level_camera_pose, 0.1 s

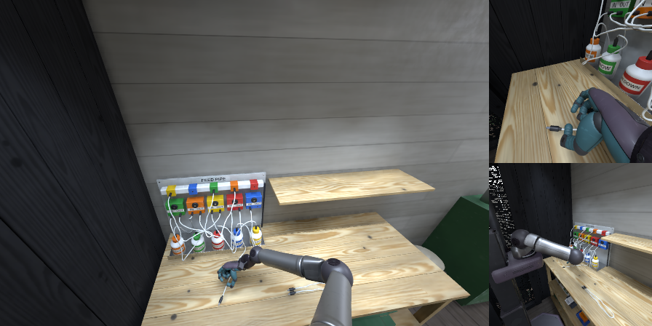R -102 935 440, -30 81 -51, -84 3 54, 13, tips 17 27 106, 17 67 108, 6 44 74, -10 41 66, -21 39 60. Base. Camera 1011, 0 47 88, 100 0 0
R475734360470581449416503554013t500500500i500500500m500500500r500500500l500500500 B500500500

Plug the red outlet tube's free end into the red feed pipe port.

R473738358477583450410501543013t500499500l501500499
